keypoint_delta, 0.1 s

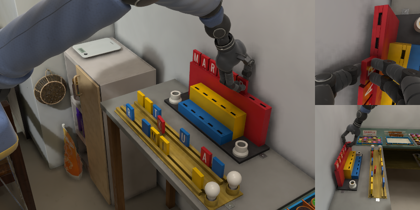R 287 636 1131, 42 86 27, -72 51 -48, 10, tips 0 -18 178, 15 15 177, -15 14 177. Camera 841, 0 54 84, 100 0 0

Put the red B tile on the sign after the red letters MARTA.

R501500501505497503499502499t500498500i500502500m500501500
